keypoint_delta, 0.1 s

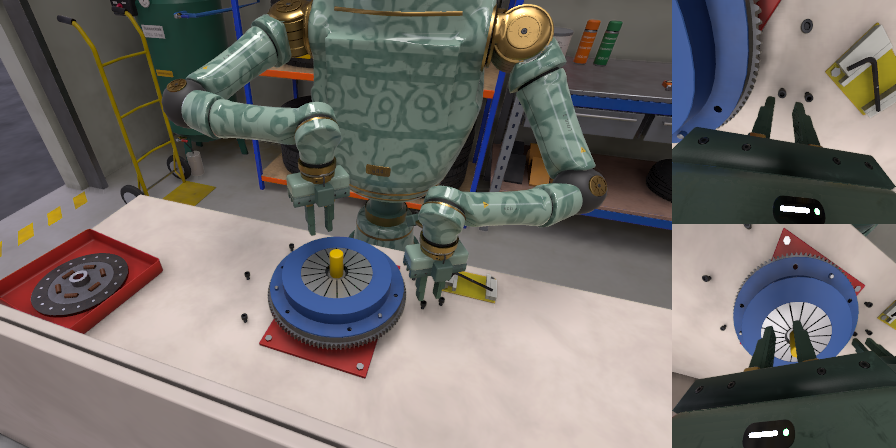R -37 467 610, 0 100 -1, 93 0 36, 25. L 187 587 537, 1 100 0, 99 -1 16, 26. Base. Camera 642, -1 60 80, 100 1 0

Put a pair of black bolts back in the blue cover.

R470526549498500505500500499 L500500500 B500500500
